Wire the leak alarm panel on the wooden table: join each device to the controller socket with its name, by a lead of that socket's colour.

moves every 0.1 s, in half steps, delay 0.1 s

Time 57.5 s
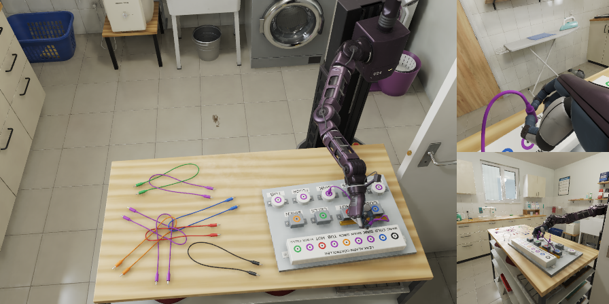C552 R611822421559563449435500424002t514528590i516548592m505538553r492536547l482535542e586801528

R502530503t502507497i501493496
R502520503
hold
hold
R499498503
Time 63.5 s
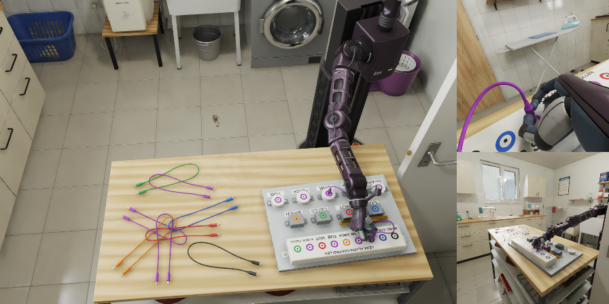C552 R615837417559560446434497425002t517528590i517548591m505538553r492537547l482535542e597805526

R502480503t500497500
R501474502t500499500i500503500m500499502r500500501l500500501
R503476501t498500500i499502500m500499505r500498503l500499503
R504484502r500497504l501498505
R502492503t498500500i499501500m500500505r500499503l500499503
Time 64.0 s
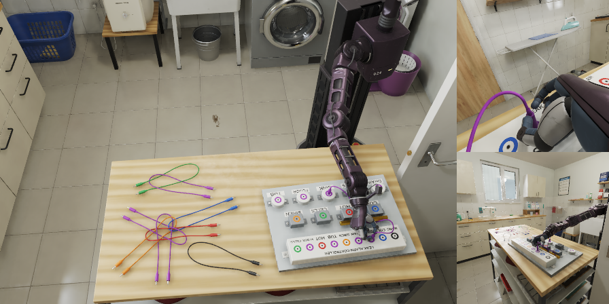C552 R615833417559560446434497425008t517525590i516553591m505537555r492536548l482535543e596804526

Rm500500505r500500502
Rt499500500r500500502l500500501
hold
R503498501t500505500i501495500m500500501r500499504l501499503
R503496498t500505500
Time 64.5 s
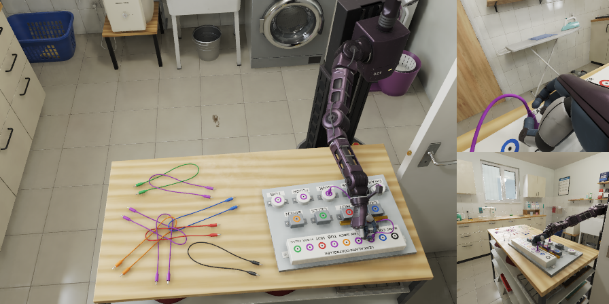C552 R615832417559560446434497425008t515525590i515554591m506537562r492534552l482533547e595804526

Rl500500502
Rt499497500i500495500l500500501
Rt500496500
Ri500495500
Ri500495500
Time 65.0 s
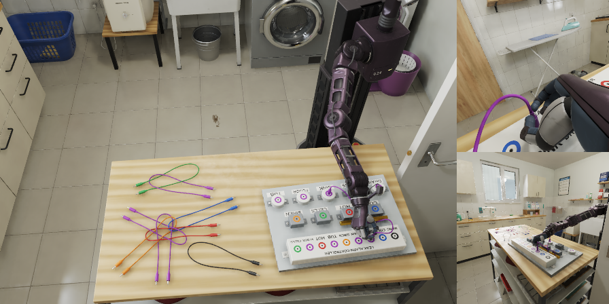C552 R616832417559560446434496425003t514526590i515547592m506537562r492533555l482533550e597804525

Rt500503499i500498499
Rt501510496i502494495m500500498r500501498l500500498
Rt502516492i503488491m500500497r500500497
R502498503t502518490i503485489l501500498
Rm500500497r500500498l501501498
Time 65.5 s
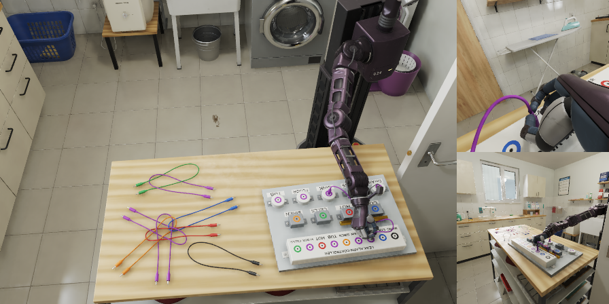C552 R616832417559560446434497425000t515529589i517543590m506537560r492534554l482533549e597804525

Rt502515493i503487492r500500498
Rt501510496i502491495m500500497r500500498l500500498
Rt501508497i502493496r500500498l500500498
Rt501509497m500500497r500500498
R500502504i502492496r500500498l500500498
